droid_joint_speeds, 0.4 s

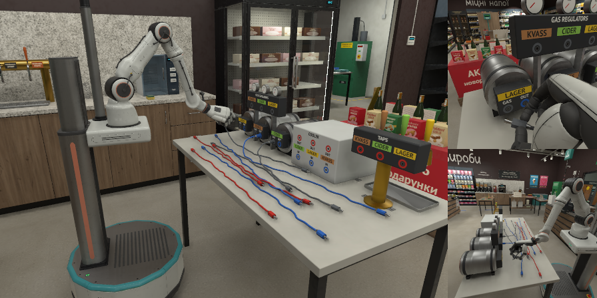R joints -19 36 124 31 -44 51, 684 210 902, 42 48 -77, 84 -52 13, 1, tips 25 50 153, 26 81 156, 9 64 88, -15 61 79, -31 59 72. Torso joints 591. Base. Camera 120 -1594 1362, 27 91 -32, 96 -29 -1

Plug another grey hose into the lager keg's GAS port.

[-0.32, 0.00, -0.11, 1.36, -0.09, -0.46, 1.00, 0.000, 0.000, 0.000, 0.000, 0.000, 0.000, 0.000, 0.000, 0.000, 0.000, 0.000, 0.000, 0.000, 0.000, 0.000, 0.000, 0.000, 0.000, 0.000]
